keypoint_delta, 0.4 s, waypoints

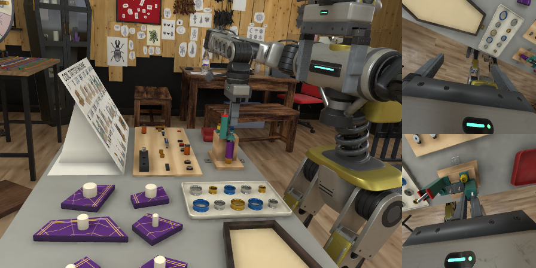R 118 260 974, 1 100 0, -17 0 99, 11. L 217 64 564, 0 100 0, -35 0 94, 110. Base. Camera 383, 2 30 95, 100 -7 0

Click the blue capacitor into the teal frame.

R500508500498500510502500489 L500500500 B500500500
